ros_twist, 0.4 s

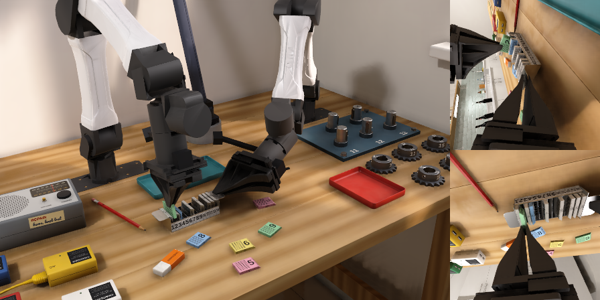R 326 -262 857, 20 -1 -98, -2 100 -1, 5. L 312 -146 832, 26 -88 -40, -9 39 -92, 6. Camera 1063 -596 1347, -76 48 -44, 54 84 -3

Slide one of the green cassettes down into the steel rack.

right_twist: {linear: {x: 0.002, y: 0.000, z: -0.022}, angular: {x: 0.00, y: 0.41, z: 0.01}}
right_gripper: {position: 0.000}
left_twist: {linear: {x: 0.000, y: -0.001, z: 0.000}, angular: {x: 0.00, y: 0.00, z: 0.00}}
left_gripper: {position: 0.003}
